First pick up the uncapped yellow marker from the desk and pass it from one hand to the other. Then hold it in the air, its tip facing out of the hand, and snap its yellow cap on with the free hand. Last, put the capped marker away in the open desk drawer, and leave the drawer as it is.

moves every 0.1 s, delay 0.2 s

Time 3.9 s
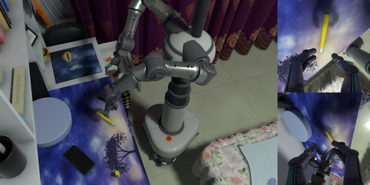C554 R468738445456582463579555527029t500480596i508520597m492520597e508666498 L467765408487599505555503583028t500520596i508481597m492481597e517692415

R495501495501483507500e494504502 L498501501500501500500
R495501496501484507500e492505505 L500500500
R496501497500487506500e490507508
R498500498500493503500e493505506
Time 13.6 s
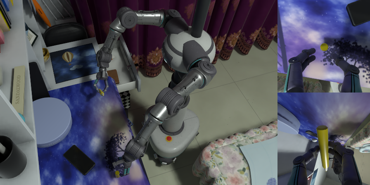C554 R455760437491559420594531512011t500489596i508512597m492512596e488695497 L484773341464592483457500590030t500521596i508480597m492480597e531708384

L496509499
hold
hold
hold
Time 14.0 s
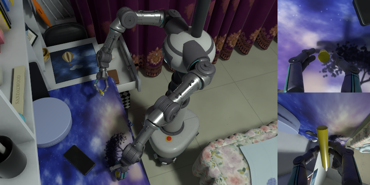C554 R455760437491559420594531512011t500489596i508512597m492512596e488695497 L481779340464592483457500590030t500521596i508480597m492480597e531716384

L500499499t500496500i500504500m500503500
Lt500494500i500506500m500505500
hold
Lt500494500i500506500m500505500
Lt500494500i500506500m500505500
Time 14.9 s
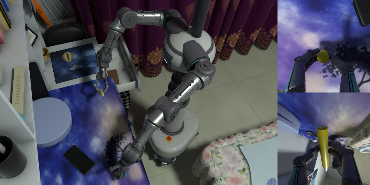C554 R455760437491559420594531512011t500489596i508512597m492512596e488695497 L481779340464592483457500590014t500512597i508488598m492487597e531716384

Rt500519490i500483492 L500499500t500490495i500507497m500506497
L501493500
L501486501m500507498
L501478503t500492497
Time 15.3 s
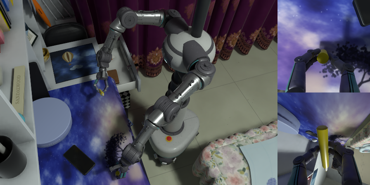C554 R455760437491559420594531512011t500489596i508512597m492512596e488695497 L481779340464592483457500590012t500511596i508489597m492487597e531715384

L501472506502499501500m500508497
L499469516506496501500
L496469527510495501500
L494472535513493502500
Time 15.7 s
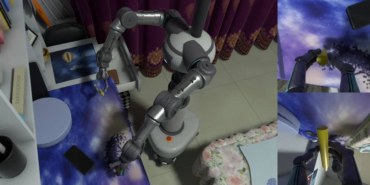C554 R455760437491559420594531512011t500489596i508512597m492512596e488695497 L482769342463592485456497590011t500511596i508490597m492487597e531702385

L492477540515492502500
L491479543516492502500
L491479544516491502500
L492480544516491502500
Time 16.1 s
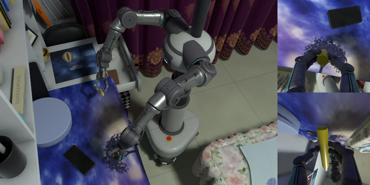C554 R455760437491559420594531512011t500489596i508512597m492512596e488695497 L478757358461592500447478582011t500511596i508490597m492487596e531688391

L492480543516492502500
L492480543516492502500
L491480543516492502500
L491480543516492503500
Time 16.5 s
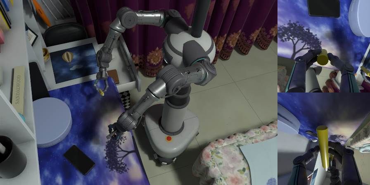C554 R455760437491559420594531512011t500489596i508512597m492511596e488695497 L475749375458589514439460568011t500511596i508490597m492487596e532681395

L492480543516491503500
L491481544515491502500
L491485543514492502500
L491496537511495501500
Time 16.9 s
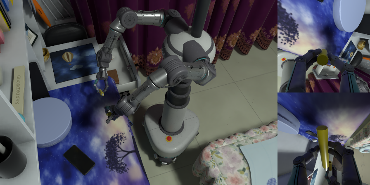C554 R455760437491559420594531512011t500489596i508512597m492512596e488695497 L470739397450581531433441545011t500511596i508490597m492487596e534673402

L492505527506498501500
L495506515
hold
L500500500500500500500
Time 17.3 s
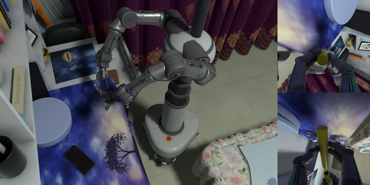C554 R455760437491559420594531512011t500489596i508512597m492512596e488695497 L466738412446575538431435532011t500511596i508490597m492487596e533673404

hold
hold
L499501501502503498500
L497502502504506496500
L496503502504507495500
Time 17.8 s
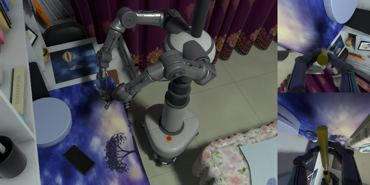C554 R455760437491559420594531512011t500489596i508512597m492512596e488695497 L465738412447575539431435532011t500511596i508490597m492487596e532674405

L497504503503506495500
L497506506502504497500
L497507509
L496508510
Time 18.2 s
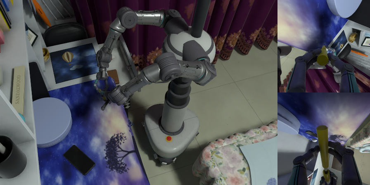C554 R455760437491559420594531512011t500489596i508512597m492512596e488695497 L464740414456576547430438535011t500511596i508490597m492487596e528678405

L496508509
L497507507
L498505506
hold
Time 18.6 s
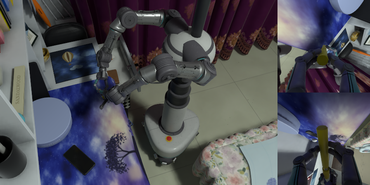C554 R455760437491559420594531512011t500489596i508512597m492512596e488695497 L462744418457576548430438536011t500511596i508490597m492487596e526680407

L500500501
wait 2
Rt500526483i500477487m500477488 L500500501t500496499i500502499m500504499
Rt500530477i500473483m500473484 Lt500499500i500501500m500501500
Rt500530476m500473483 Lt500501500i500499500m500499500
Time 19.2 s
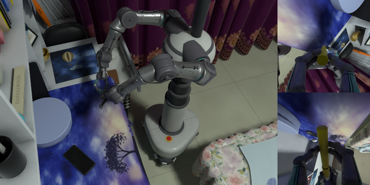C554 R455760437491559420594531512011t500489596i508511596m492511596e488695497 L462745419457576548430438536011t500511596i508490597m492487596e525681407

hold
Ri500473483 L500500500502501500500t500501500i500499500m500499500
L501500500505503499500t500501500i500499500m500499500
L501501500508506498500t500505500i500494500m500495500
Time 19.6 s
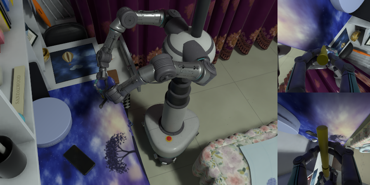C554 R455760437491559420594531512010t500489595i508511596m492511596e488695497 L462745419457576548430438535014t500513596i508489597m492486597e525681407

L501501500510508497500t500508500i500491500m500492500
L500500499511508497500m500494500
L501500499511508497500m500497500
L501500500507505498500
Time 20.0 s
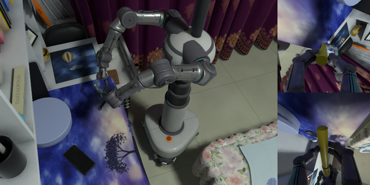C554 R455760437491559420594531512010t500489595i508511596m492511596e488695497 L462745419465570562431436534025t500518596i508483597m492481597e523688403

L500500500502502499500m500501500
hold
hold
L498507505501500500500
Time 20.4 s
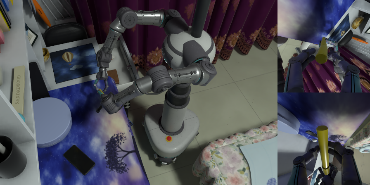C554 R455760437491559420594531512010t500489595i508511596m492511596e488695497 L462745419471566569432435533030t500521596i508480597m492479597e522691402

L496515511502500500500
L494518515
L493516517
L495512514
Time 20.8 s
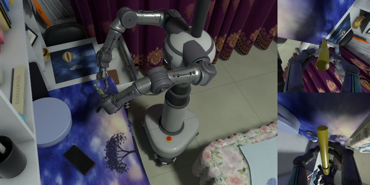C554 R455760437491559420594531512010t500489595i508511596m492511596e488695497 L461750422471564571432434532030t500521596i508480597m492480597e520695403

L497508510
L497506507
L498505507
L499505507
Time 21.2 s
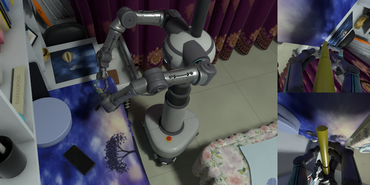C554 R455760437491559420594531512010t500489595i508511596m492511596e488695498 L458754427470565570432434532030t500521596i508480597m492480597e518699406

L499506507500501500500
hold
L500503504
L502499500
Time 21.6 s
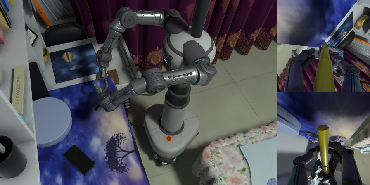C554 R455761438491560420594531512010t500490595i508511596m492511596e488695498 L458755428470564571432434532030t500521596i508480597m492480597e518699406

L504494495
L506487487
L508482480
L508481479
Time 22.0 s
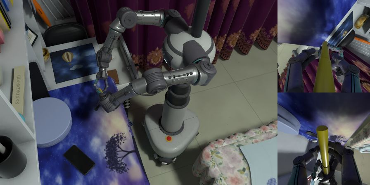C554 R455760437491559420594531512010t500490595i508511596m492511596e488695497 L459753426471564571432434532030t500521596i508480597m492480597e519697404

L506484482
L503491490
hold
hold
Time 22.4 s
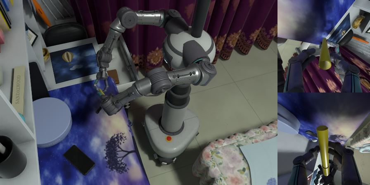C554 R455760437491559420594531512010t500490595i508511596m492511596e488695497 L462746418471564571432434532030t500521596i508480597m492480597e522693401

hold
L501498502501500500500t500496500i500504500m500503500
L500497503t500495500i500505500m500505500
L500498502501500500500t500495500i500506500m500505500
Lt500495500i500506500m500505500
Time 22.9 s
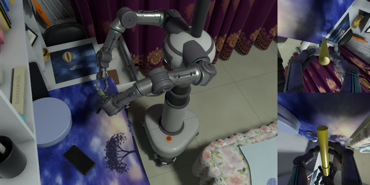C554 R455760437491559420594531512010t500490595i508511596m492511596e488695497 L462745418471564571432434532025t500518596i508482597m492482597e522693401

Lt500495500i500506500m500505500
Lt500495500i500506500m500505500
Lt500495500i500506500m500505500
Lt500500499i500501500m500505500
L501499499t500495498i500504498m500502499
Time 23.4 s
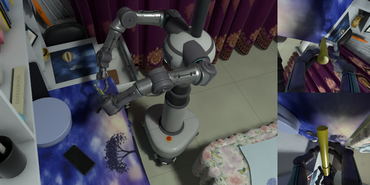C554 R455760437491559420594531512010t500490595i508511596m492511596e488695497 L462745419471563572432434531013t500513597i508488598m492489597e522693401

L501498498t500489496i500508497m500506498
L501498498t500484493i500511495m500509496
Lt500484493i500512495m500510495
Li500513494m500511495
Li500514494
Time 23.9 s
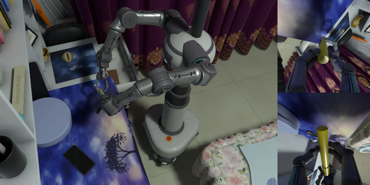C554 R455760436491559420594531512010t500490595i508511596m492511596e488695497 L462745418471563572432434531011t500512596i508489597m492489597e522692401

Lt500489495i500510496m500508497
L500500501t500496499i500503499m500503499
Lt500501500i500499500m500499500
L500500501
Li500499500m500499500
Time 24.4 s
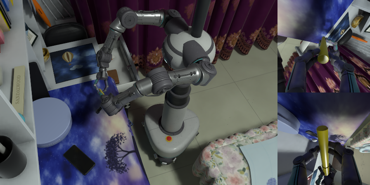C554 R455760437491559420594531512010t500490595i508511596m492511596e488695497 L462745418471563572432434531013t500513597i508488597m492489597e522692401

Lt500500499i500499500m500499500
L501499499t500503500i500497500m500497500
L503493493t500507500i500493500m500494500
R500500502 L506486484t500509500i500491499m500491500
R502501511502500500500 L510480475t500510500i500490499m500489500
R504503522505499499500 L512476469
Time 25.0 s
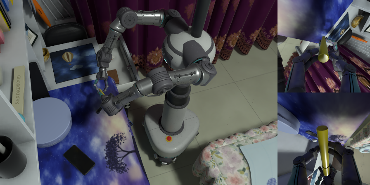C554 R455760437491559420594531512010t500490595i508511596m492511596e488695498 L463743416471563572432434531023t500518596i508483598m492484597e524691399

R505505533508499499500 L512476468
R506507542511499498500 L511481471
R507508548512499498500 L507489483
R507508550512499498500e502488517 L502496494
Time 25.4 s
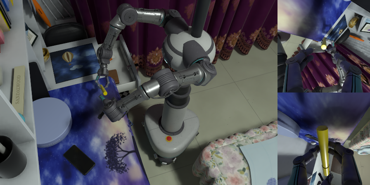C554 R457762448493566425594529516010t500490595i508511596m492511596e488690502 L468733403471563572432434531039t500526596i508475597m492475597e529688394

R508508550512498498500
R508509550512498498500 L500500501
R507508549512499498500
R507508549512499497500
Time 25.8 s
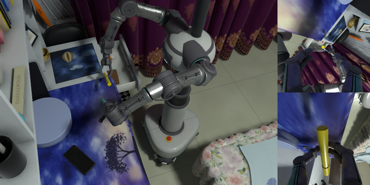C554 R460766471496579439595522523010t500490595i508511596m492511596e490685509 L469732400471563572432434531040t500526596i508474597m492475597e529688394

R507509550512499497500
R507508550512499498500
R508508549512498498500
R507509549512498498500
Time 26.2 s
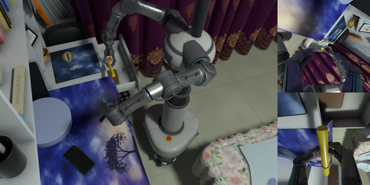C554 R462770493500589454595514527010t500490595i508511596m492511596e490683512 L469732400471563572432434531040t500526596i508474597m492475597e529688394

R507509550512499498500
R507508549512499498500
R507508544511498498500e497506510
R506507537509499498500e498506510
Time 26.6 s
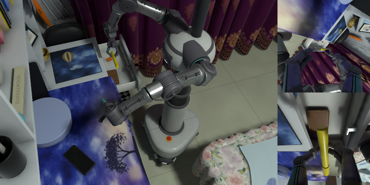C554 R465774516504596471595506532010t500490595i508511596m492511596e489685516 L469732400471563572432434531040t500526596i508474597m492475597e529688394

R503504522506500499500
hold
hold
hold
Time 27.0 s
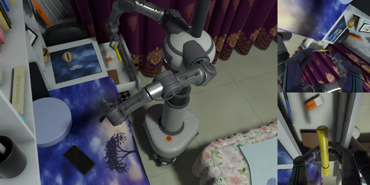C554 R467776529506598482594500533010t500490595i508511596m492511596e488687518 L469732400471563572432434531040t500526596i508474597m492475597e529688394

R500515500
R500531499
R500540499
R501544500
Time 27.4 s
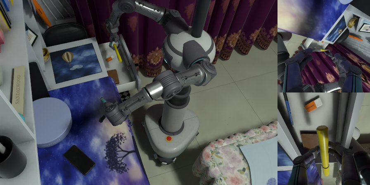C554 R467781529506598482594500533010t500490595i508511596m492511596e486692519 L469732400471563572432434531040t500526596i508474597m492475597e529688394

R501543500501500501500
R500539500
R500533500
R500527500
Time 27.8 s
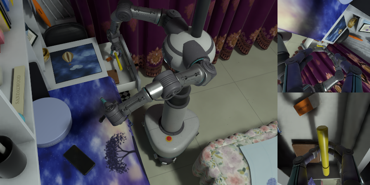C554 R467800529506598483594500533010t500490595i508511596m492511596e483709522 L469732400471563572432434531040t500526596i508474597m492475597e529688394

R500521500
R501515500
R501507500
hold
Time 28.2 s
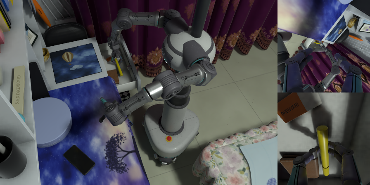C554 R467811529506598483594500533010t500490595i508511596m492511596e484719522 L469732400471563572432434531040t500526596i508474597m492475597e529688394

R500500500
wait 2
R500502500
R500503500
R500503500
hold
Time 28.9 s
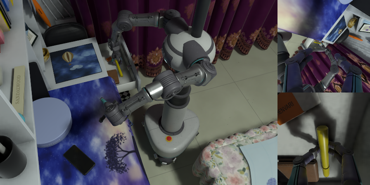C554 R467812529505598483594501533010t500490595i508511596m492511596e484720522 L469732400471563572432434531040t500526596i508474597m492475597e529688394

hold
R500501500t500518491i500485494m500485494
R500500500t500501500i500499500m500499500
R500500500t500499500i500501500m500501500
hold
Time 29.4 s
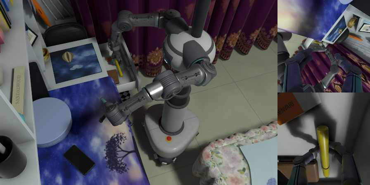C554 R467812529505598483594500533012t500489595i508512597m492512597e484719522 L469732400471563572432434531040t500526596i508474597m492475597e529688394

Rt500500499
R500499500t500500499i500501500m500501500
R500492500t500496500i500504500m500505500
R500484500t500493500i500507500m500506500
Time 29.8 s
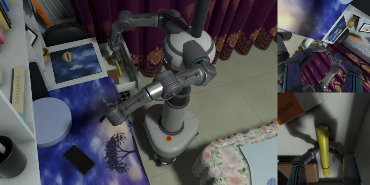C554 R467812529505598483594500533015t500487595i508514596m492514597e484719522 L469732400471563572432434531040t500526596i508474597m492475597e529688394

R501476500t500494501i500505500
R501468500e500469502
R500461500m500501500e503461501
R500456500
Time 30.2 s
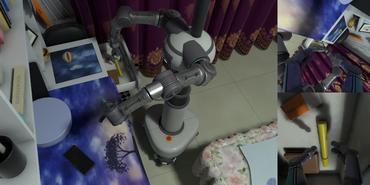C554 R467802529505598483594501533027t500481596i508519597m492519597e483709522 L469732400471563572432434531040t500526596i508474597m492475597e529688394

R500454500
R500454500
R500458500
R501465501
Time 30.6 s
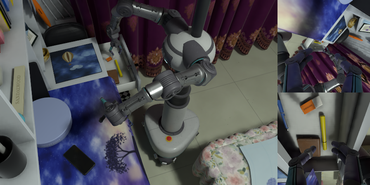C554 R467782528505598483594501533028t500480596i508519597m492519597e487691519 L469732400471563572432434531040t500526596i508474597m492475597e529688394

R501480501
R500494500
hold
hold
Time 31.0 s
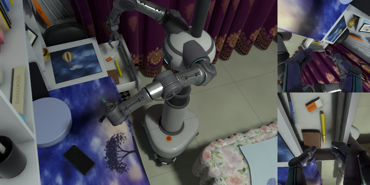C554 R467773529505598483594501533028t500480596i508519597m492519597e490684517 L469732400471563572432434531040t500526596i508474597m492475597e529688394

hold
hold
hold
hold
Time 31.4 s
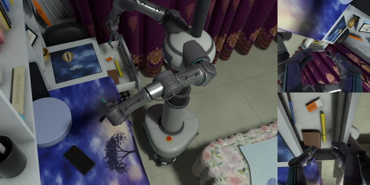C554 R467773529505598483594500533028t500480596i508519597m492519597e490684517 L469732400471563572432434531040t500526596i508474597m492475597e529688394

hold
hold
hold
hold
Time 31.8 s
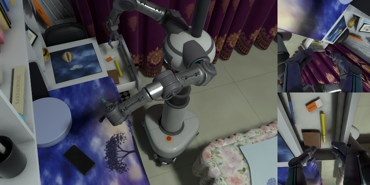C554 R467773529505598483594500533028t500480596i508519597m492519597e490684517 L469732400471563572432434531040t500526596i508474597m492475597e529688394

done
